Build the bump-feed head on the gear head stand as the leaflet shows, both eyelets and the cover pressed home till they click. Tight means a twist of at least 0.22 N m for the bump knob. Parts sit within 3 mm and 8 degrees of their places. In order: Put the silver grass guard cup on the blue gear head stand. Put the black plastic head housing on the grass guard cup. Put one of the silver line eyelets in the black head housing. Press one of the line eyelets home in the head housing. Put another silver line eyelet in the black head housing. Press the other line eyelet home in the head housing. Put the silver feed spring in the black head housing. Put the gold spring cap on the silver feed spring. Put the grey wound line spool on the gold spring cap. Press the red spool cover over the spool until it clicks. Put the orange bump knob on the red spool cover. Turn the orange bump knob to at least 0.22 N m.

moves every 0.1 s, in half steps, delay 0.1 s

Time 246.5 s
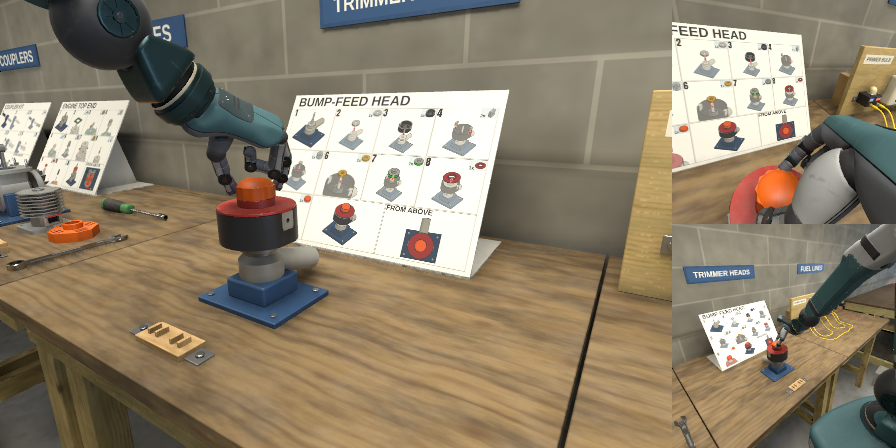C517 R472529383490583555599500517026t513518624i515574625m507545563e405427300

R497504490522516503500
R497504490514510502500
hold
R498502491501502502500t508530492
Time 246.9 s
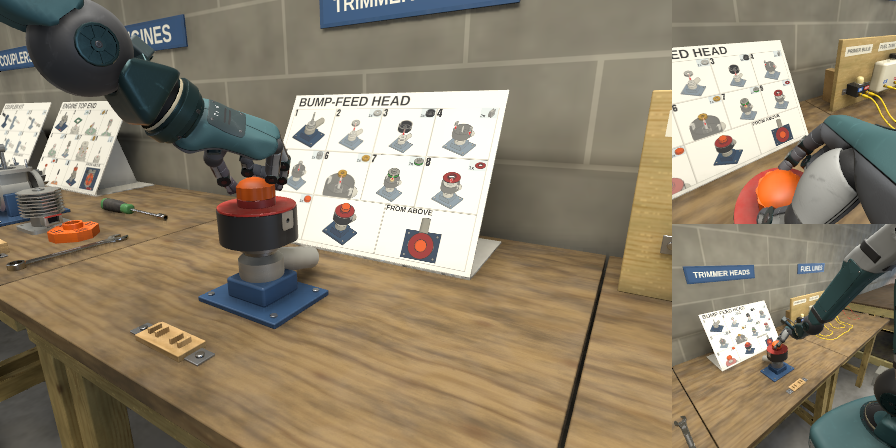C517 R472529383495574567600500508026t512519624i515574626m507545563e405427300

R498502491501502502500
hold
Rt506523495i503474493
Rt502508499i501491499
Rt500499500i500501500
Rt499497500i499503500
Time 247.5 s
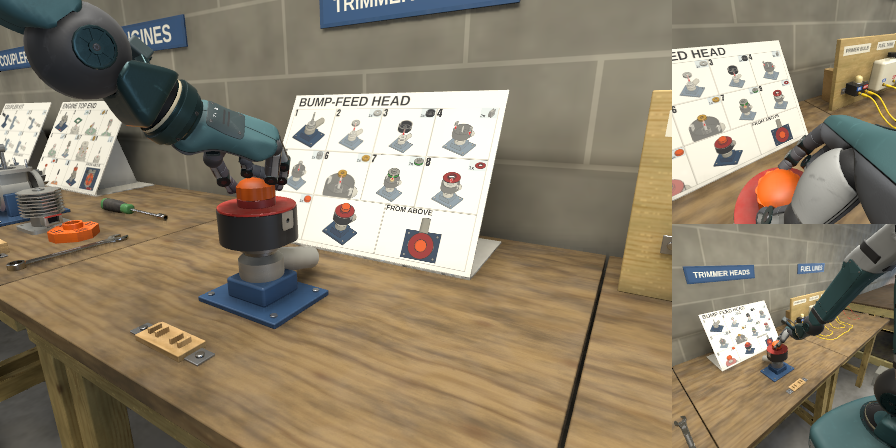C517 R472529383495574567600500507026t513519624i516575626m507545563e405427300

Rt499495500i499504500
Rt500488500i499510499m500499505
Rt502491500i500510499m500500506
Rt502494500i500505499m500500506
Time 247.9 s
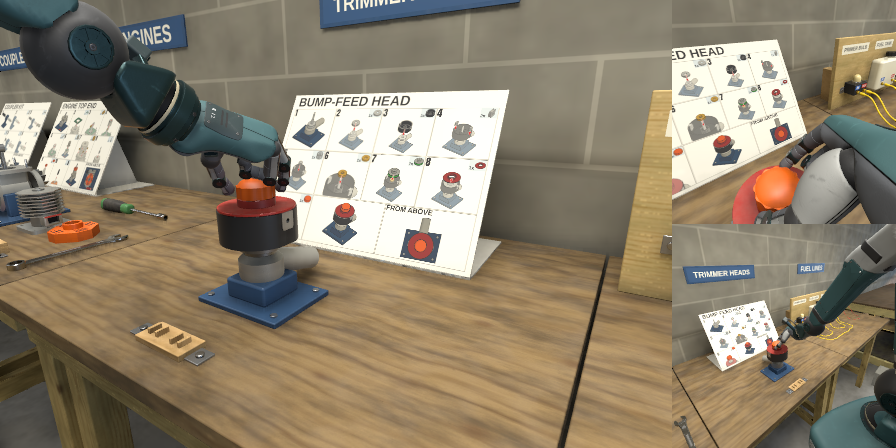C517 R472529382495574567600500507032t513515624i515580626m507545563e405427300

Rm499500506
Rt501500500i500498500m499499505
R500496500
R500474500m500500502
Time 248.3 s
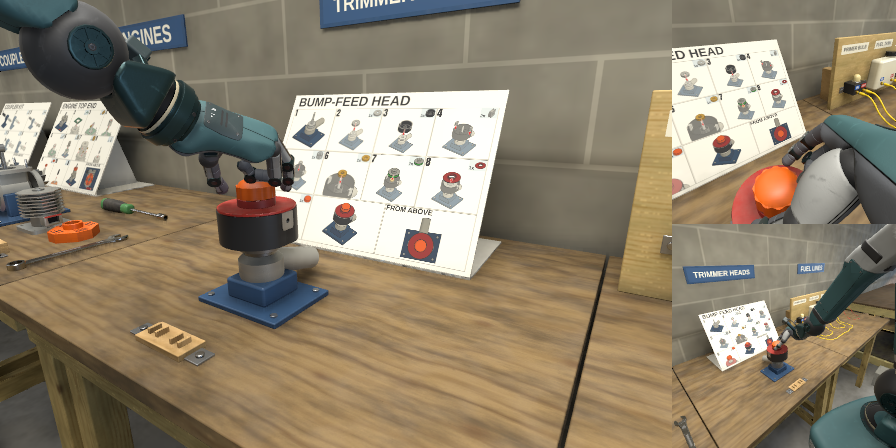C517 R472529382495574567600501507043t515507624i515587625m506544571e405427300

R496448495i500499500
R483434480
R473434468
R471446464500500500500
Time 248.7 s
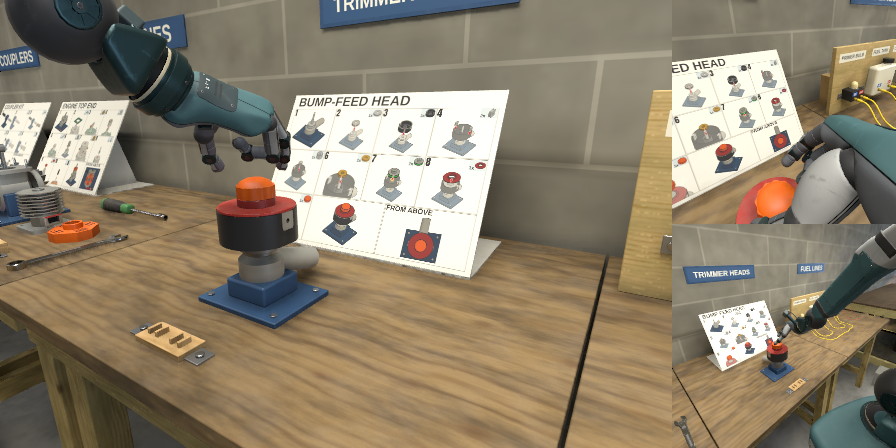C517 R471520381495574567600500507042t515508624i515586625m506544574e398426293

R476460471
R485480484500500500500
hold
R500500500
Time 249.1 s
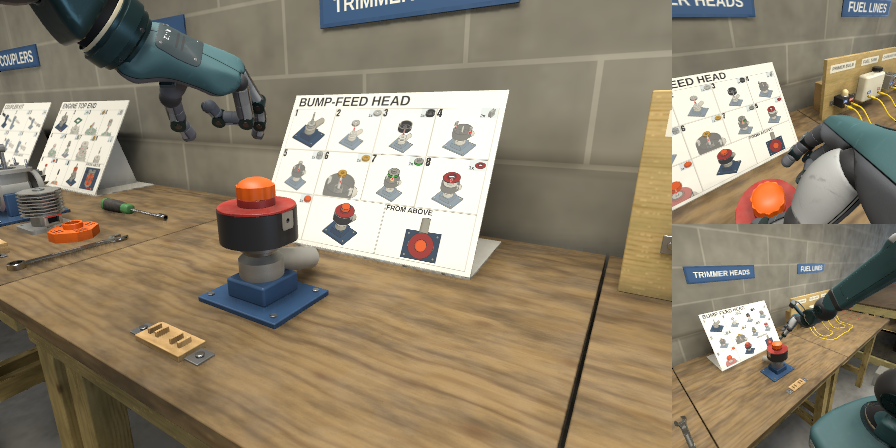C517 R466512375496574567600500506042t515508624i515585625m506544574e388426283

hold
hold
hold
hold
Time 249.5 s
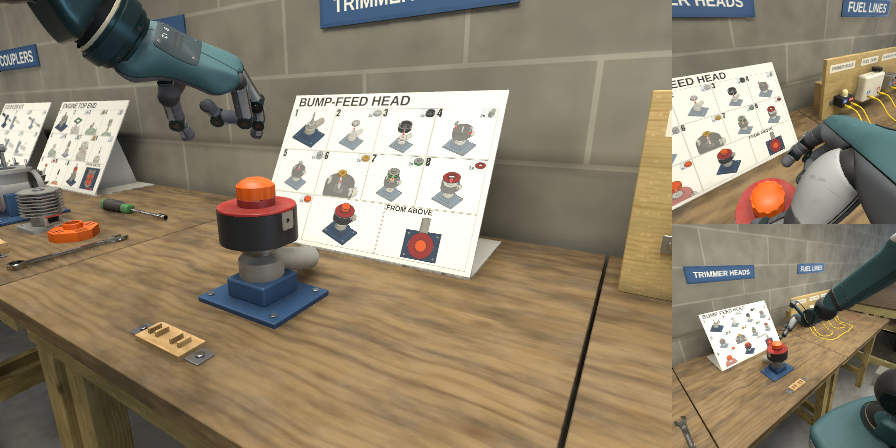C517 R466512374496574567600500506042t515508624i515585625m506544574e388426282

hold
hold
hold
hold
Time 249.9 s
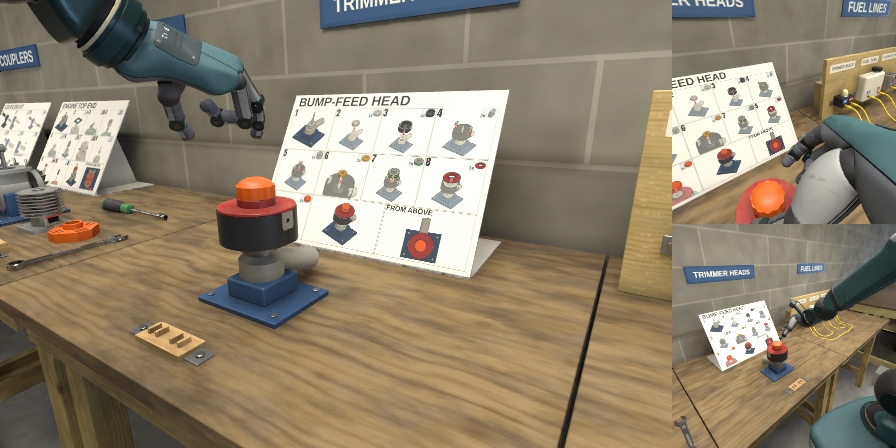C517 R466512375496574567600500506042t515508624i515585625m506544574e388426282

hold
hold
hold
hold
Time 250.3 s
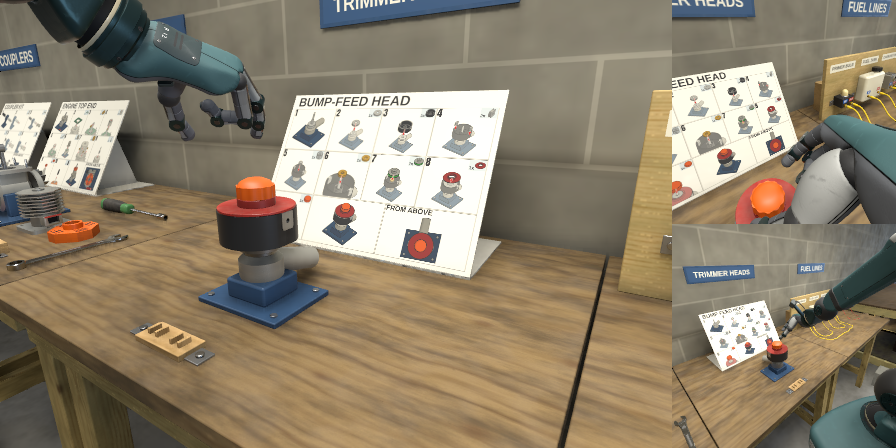C517 R466512375496574567600500506042t515508624i515585625m506544574e388426282

done
